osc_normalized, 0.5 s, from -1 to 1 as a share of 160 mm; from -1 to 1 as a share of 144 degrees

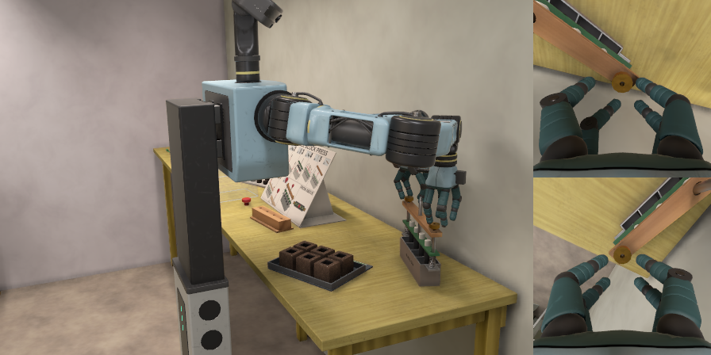R 457 -270 202, 0 0 -100, 87 49 0, 36, tips 19 -26 131, 19 26 131, -19 26 131, -19 -26 131. L 550 -23 182, 0 0 -100, -27 96 0, 52, tips 18 25 131, 19 -43 131, -19 -9 133, -19 26 131. Base. Camera -352 -1272 622, 32 92 -24, 94 -34 -4

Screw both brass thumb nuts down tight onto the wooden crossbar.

[-0.009, -0.009, -0.109, 0.000, 0.000, -0.058, 0.35, 0.000, 0.000, 0.000, 0.000, 0.000, 0.000, 0.000, 0.000, 0.000, 0.000, 0.000, 0.000, -0.003, -0.004, -0.005, -0.002, -0.002, -0.040, 0.38, 0.000, 0.000, 0.000, 0.000, 0.055, 0.000, 0.000, -0.053, -0.006, 0.000, 0.000, 0.000, 0.000, 0.000, 0.000]
